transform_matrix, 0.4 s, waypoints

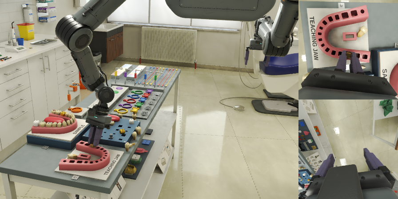R 605 -213 305, 0 0 -100, 0 -100 0, 94. L -2 455 52, -36 13 -92, 25 97 4, 17. Base. Camera -1032 -28 690, 91 22 -37, 24 -97 3
right matrix: 1.000 0.000 0.000 0.605 0.000 -1.000 0.000 -0.213 0.000 0.000 -1.000 0.305; gripper: 0.094
left matrix: -0.899 0.251 -0.358 -0.002 0.218 0.967 0.130 0.455 0.379 0.039 -0.925 0.052; gripper: 0.017
base: 0.000 0.000 0.000

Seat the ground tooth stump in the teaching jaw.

left gripper: 0.032
